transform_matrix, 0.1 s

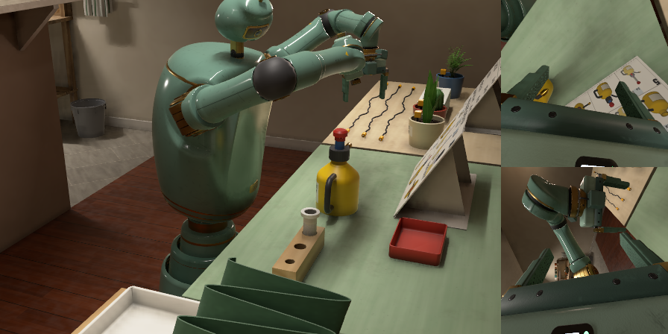R 400 116 405, -21 95 -22, 38 -13 -91, 110. L 414 272 264, 0 2 -100, 80 60 1, 110. Base. Camera 800 -1543 743, -36 86 -36, 92 39 -1
right matrix: 0.899 0.384 -0.209 0.400 0.277 -0.131 0.952 0.116 0.338 -0.914 -0.225 0.405; gripper: 0.110
left matrix: -0.598 0.802 -0.004 0.414 0.801 0.598 0.020 0.272 0.018 0.009 -1.000 0.264; gripper: 0.110
base: 0.000 0.000 0.000

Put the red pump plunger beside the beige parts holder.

right matrix: 0.627 0.679 -0.382 0.362 0.561 -0.052 0.826 0.107 0.541 -0.732 -0.413 0.374
left matrix: -0.598 0.802 -0.004 0.414 0.801 0.598 0.020 0.271 0.018 0.009 -1.000 0.264
